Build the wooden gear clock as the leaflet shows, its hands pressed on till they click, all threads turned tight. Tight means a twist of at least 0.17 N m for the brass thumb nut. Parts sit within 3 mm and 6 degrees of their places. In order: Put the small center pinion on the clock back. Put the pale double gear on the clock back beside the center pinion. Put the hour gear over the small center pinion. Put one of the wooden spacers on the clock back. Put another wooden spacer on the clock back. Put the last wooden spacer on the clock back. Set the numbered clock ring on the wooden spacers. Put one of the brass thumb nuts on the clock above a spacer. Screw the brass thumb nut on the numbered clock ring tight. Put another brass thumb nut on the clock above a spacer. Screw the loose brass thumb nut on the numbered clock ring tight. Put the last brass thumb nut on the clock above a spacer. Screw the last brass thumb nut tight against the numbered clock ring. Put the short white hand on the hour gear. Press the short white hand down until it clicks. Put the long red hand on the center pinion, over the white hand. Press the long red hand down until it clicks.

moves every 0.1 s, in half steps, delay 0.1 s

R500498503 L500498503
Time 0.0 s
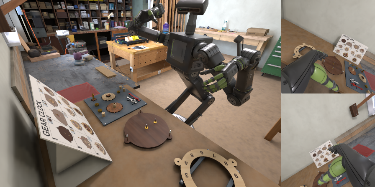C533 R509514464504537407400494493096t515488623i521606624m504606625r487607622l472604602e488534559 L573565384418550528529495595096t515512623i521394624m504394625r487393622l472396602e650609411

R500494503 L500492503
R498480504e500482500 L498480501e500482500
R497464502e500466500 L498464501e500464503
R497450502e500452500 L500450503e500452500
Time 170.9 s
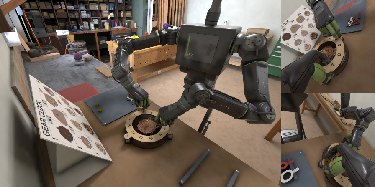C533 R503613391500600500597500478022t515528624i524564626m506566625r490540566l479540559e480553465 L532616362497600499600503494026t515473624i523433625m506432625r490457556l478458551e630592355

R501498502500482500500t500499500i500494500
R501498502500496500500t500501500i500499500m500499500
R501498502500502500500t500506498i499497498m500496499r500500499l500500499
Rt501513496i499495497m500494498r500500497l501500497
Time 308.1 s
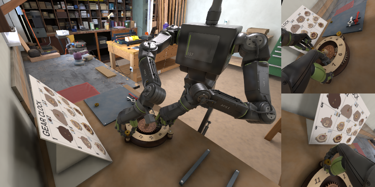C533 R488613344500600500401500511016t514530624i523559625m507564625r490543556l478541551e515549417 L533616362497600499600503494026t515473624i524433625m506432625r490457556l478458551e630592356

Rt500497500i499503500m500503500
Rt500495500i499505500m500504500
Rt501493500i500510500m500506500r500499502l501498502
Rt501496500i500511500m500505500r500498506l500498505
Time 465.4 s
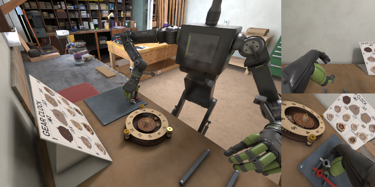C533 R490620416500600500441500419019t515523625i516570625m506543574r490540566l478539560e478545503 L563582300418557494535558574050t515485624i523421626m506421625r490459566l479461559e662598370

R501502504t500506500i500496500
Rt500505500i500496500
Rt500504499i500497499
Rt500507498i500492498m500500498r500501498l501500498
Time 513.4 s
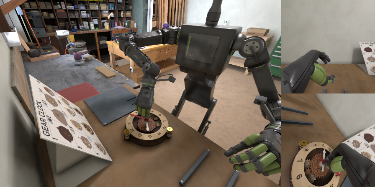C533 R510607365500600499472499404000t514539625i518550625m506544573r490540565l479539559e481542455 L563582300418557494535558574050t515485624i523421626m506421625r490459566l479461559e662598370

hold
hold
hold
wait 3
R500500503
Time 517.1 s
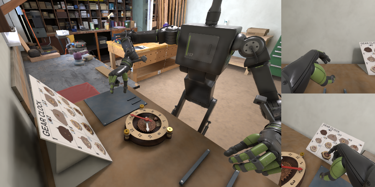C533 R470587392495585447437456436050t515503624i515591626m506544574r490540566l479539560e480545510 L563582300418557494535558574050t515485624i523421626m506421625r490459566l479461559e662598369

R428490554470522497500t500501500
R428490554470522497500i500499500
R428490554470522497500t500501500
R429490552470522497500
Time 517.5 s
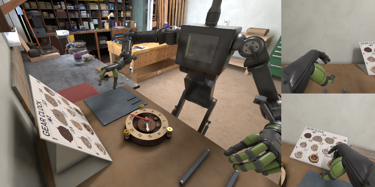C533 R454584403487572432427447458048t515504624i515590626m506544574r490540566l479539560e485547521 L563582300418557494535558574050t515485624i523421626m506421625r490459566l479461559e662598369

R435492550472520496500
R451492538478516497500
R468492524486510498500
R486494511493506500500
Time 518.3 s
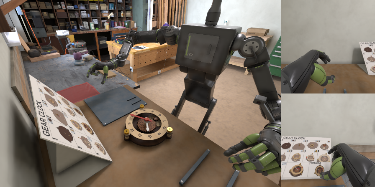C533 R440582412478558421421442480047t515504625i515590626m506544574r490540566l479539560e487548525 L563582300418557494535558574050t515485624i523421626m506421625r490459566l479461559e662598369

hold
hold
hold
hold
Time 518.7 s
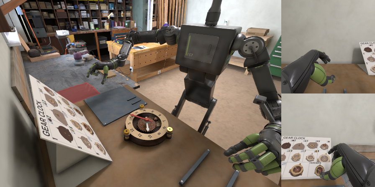C533 R440582412478558421421442480047t515504625i515590626m506544574r490540566l479539560e487548525 L563582300418557494535558574050t515485624i523421626m506421625r490459566l479461559e662598369

hold
hold
hold
hold
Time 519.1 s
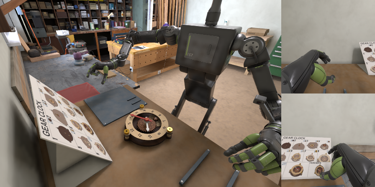C533 R440582412478558421421442480047t515504625i515590626m506544574r490540566l479539560e487548525 L563582300418557494535558574050t515485624i523421626m506421625r490459566l479461559e662598369

done
